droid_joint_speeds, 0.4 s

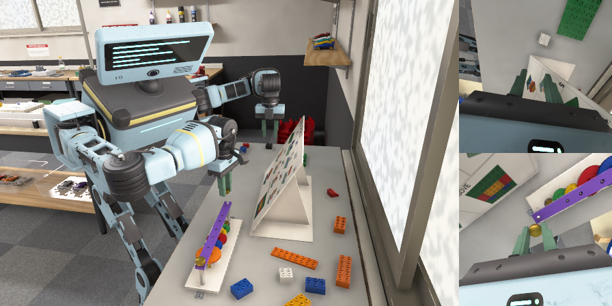R joints 118 8 -84 101 87 -97 -99, 424 38 122, 0 0 -100, 21 -98 0, 24. L joints 138 92 -91 134 -79 102 -17, 331 401 181, 0 0 -100, 87 50 0, 34. Torso joints 344. Base. Camera 1050 -571 638, -64 65 -41, 73 68 -5

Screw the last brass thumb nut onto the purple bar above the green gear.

[-0.05, 0.05, -0.03, -0.02, -0.07, 0.05, -0.16, 0.88, 0.00, 0.00, 0.00, 0.00, 0.00, 0.00, 0.00, 0.69, 0.000, 0.000, 0.000, 0.000]
